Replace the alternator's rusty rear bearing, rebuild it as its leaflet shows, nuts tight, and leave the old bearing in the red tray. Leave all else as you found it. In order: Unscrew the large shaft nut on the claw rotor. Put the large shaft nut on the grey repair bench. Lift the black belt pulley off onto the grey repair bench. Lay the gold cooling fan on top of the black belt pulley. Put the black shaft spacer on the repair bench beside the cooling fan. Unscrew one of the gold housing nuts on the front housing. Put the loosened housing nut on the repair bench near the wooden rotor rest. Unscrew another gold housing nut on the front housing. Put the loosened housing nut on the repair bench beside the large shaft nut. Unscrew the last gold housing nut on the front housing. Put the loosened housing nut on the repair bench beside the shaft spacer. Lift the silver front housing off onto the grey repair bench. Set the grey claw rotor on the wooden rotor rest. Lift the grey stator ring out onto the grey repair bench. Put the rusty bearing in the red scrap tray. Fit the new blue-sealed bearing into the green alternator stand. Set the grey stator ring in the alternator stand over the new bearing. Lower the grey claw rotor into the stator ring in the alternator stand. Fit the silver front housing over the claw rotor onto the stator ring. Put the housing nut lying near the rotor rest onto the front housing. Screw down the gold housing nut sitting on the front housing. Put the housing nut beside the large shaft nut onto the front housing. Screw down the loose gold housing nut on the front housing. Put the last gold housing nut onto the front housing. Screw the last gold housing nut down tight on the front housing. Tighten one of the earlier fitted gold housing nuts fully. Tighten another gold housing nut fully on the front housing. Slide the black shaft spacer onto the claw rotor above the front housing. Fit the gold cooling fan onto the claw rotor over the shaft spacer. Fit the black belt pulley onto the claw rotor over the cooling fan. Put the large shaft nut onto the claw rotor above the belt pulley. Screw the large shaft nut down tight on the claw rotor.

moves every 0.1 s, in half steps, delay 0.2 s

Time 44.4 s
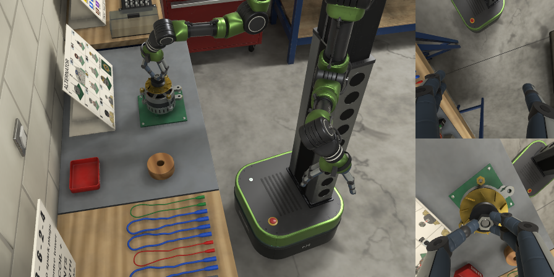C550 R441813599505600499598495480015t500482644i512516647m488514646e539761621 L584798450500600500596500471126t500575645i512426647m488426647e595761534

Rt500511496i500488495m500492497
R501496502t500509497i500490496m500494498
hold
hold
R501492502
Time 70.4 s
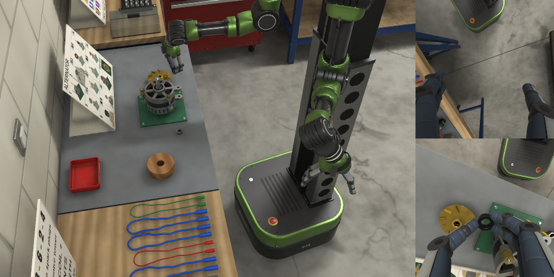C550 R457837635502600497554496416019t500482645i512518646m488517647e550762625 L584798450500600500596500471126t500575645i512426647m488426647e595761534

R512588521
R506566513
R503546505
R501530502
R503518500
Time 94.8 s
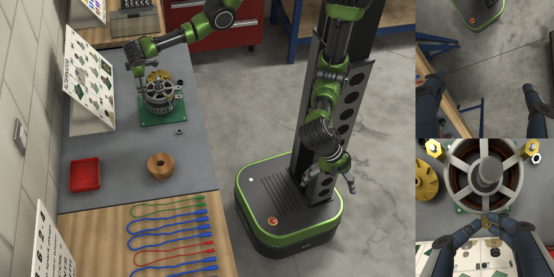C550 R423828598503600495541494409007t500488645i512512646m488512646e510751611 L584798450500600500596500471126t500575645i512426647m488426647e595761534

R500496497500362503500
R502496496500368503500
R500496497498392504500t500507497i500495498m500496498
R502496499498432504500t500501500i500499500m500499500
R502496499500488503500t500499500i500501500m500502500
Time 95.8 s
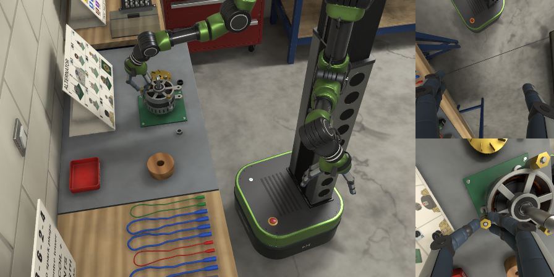C550 R424827597506600499596494473015t500483646i512515647m488515646e519755615 L584798450500600500596500471126t500575645i512426647m488426647e595761534

R501498502501642502500t500499500
R501496502501642502500
R501496502503642500500
R502496503502642499500
R505496504502632499500t500506500i500495500m500496501
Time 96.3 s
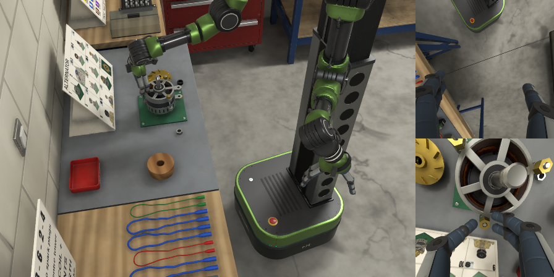C550 R424828597501600494527494404023t500479646i512520647m488519646e506748609 L584798450500600500596500471126t500575645i512426647m488426647e595761534

R505496504502592499500
R505498504502548499500t500506500i500495500m500496501
Rt500506500i500494500m500494500
R502498503500492500500t500501500i500495500m500494500
R501498502498450501500i500494499m500498499
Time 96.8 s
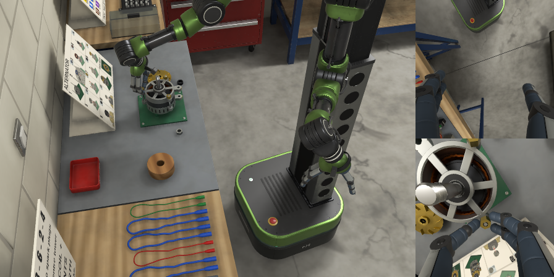C550 R424827597498600496458495409013t500485646i512515647m488516647e495740607 L584798450500600500596500471126t500575645i512426647m488426647e595761534

R498498501498404501500t500505498i500497499m500496498
R498498501500374500500t500511495i500495497m500494497
R498498501501362502500t500515494i500493497m500491497
R497498500501360502500t500515494i500492497m500491497
R499496498501358502500i500491496m500490496
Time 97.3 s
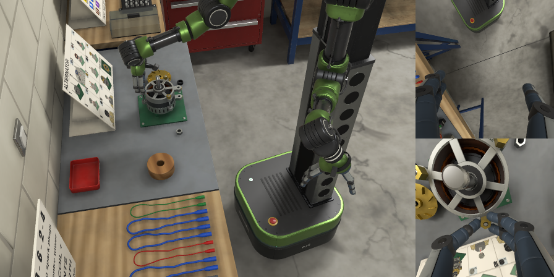C550 R424828597501600494510494401009t500486646i512511646m488513647e506748609 L584798450500600500596500471126t500575645i512426647m488426647e595761534

R500496497501358502500m500492497
R500496497500358503500
R500496497500364503500
R500496497500374503500t500511495i500492497m500493497
R500496497500408503500t500505498i500497499m500497499
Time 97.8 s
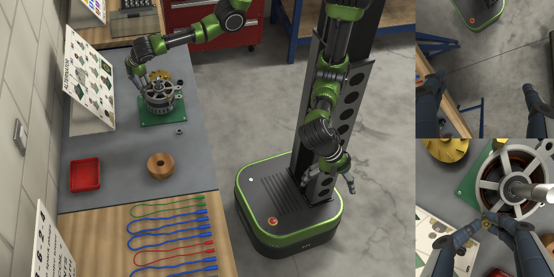C550 R423828597506600498590494458007t500487645i512511646m488511646e519755615 L584798450500600500596500471126t500575645i512426647m488426647e595761534

Rt500499500i500501500m500501500
Rt500498500i500502500m500502500
Rt500497500i500503500m500503500
Rt500496500i500503500m500504500
Rt500494500i500506500m500506500
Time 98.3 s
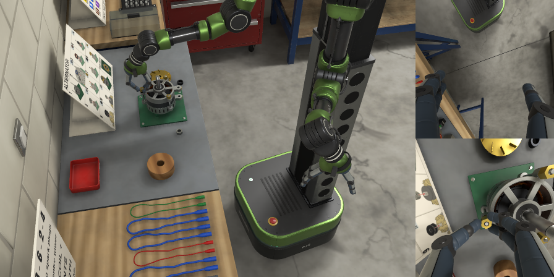C550 R423827597505600501600495507011t500485646i512514647m488513647e521756617 L584798450500600500596500472126t500575645i512426647m488426647e595761534

Rm500506500
Ri500503500m500503500
R504498502500514500500t500499500
R504498502500552500500
R505498504500588500500
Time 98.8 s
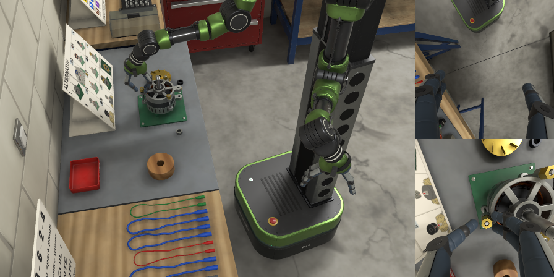C550 R423827597505600501600495506023t500479646i512519647m488520647e521756617 L584798450500600500596500471126t500575645i512426647m488426647e595761534

R504498502500618500500
R502498503501632502500
R501498502501640502500
R500498503501642502500
R501498502501642502500
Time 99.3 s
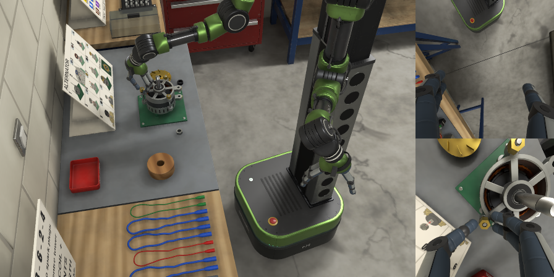C550 R424827597505600496579494440023t500479646i512519647m488520647e515753613 L584798450500600500596500471126t500575645i512426647m488426647e595761534

R502498503503642500500
R504496502503642500500
R505496504502634499500t500504500i500495500m500496500
R505496504502594499500t500505500m500495500
Rt500505500i500494500m500495500
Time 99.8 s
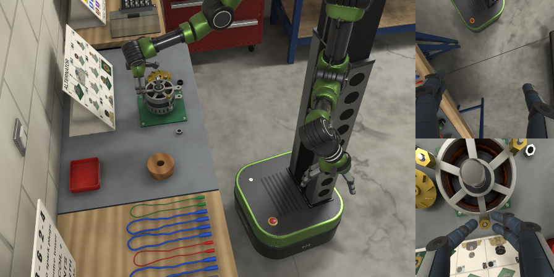C550 R424827597499600495488494401023t500479646i512519647m488520647e499743608 L584798450500600500596500471126t500575645i512426647m488426647e595761534

R502498503500518500500t500505500i500494500m500495500
R502498503500506500500t500505500i500494500m500495500
Rt500501500i500494500m500498500
R503498500500492500500t500503499i500497499m500497499
R501498502500452500500t500508496i500494497m500493497
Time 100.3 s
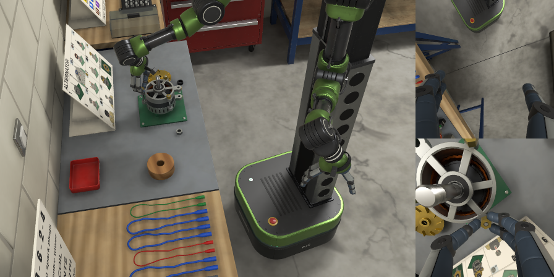C550 R424827597498600496457495410010t500486646i512512647m488514647e495740607 L584798450500600500596500471126t500575645i512426647m488426647e595761534

R498498501500408500500t500513494i500491495m500490496
R498498501500376500500t500513494i500491495m500490496
R498496501500362500500t500513495i500490496
R499496498501360502500
R499496498501358502500t500512495
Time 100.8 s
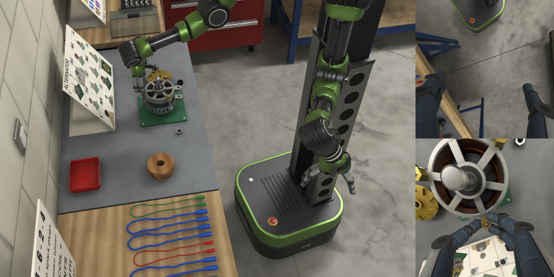C550 R424828598501600494507494400007t500487645i512511646m488511646e505747609 L584798450500600500596500471126t500575645i512426647m488426647e595761534

R499496498500358503500
R500496497500358503500
R500496497500364503500
R500496497500372503500t500511495i500491496m500493497
R500496497500404503500t500505498i500496498m500497499
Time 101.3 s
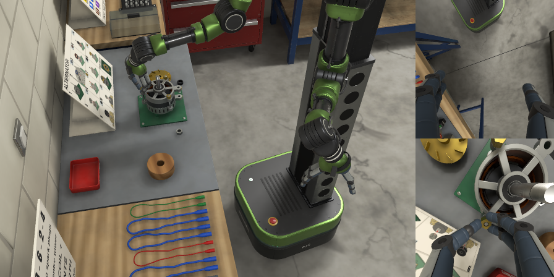C550 R423827597506600498590494456007t500487645i512510646m488511646e519755615 L584798450500600500596500471126t500575645i512426647m488426647e595761534

Rt500499500i500501500m500501500
R503496500498508501500t500498500i500502500m500502500
R504498502498564501500t500497500i500503500m500503500
R504498502498606501500t500496500i500503500m500504500
R502498503500628500500t500494500i500507500m500506500
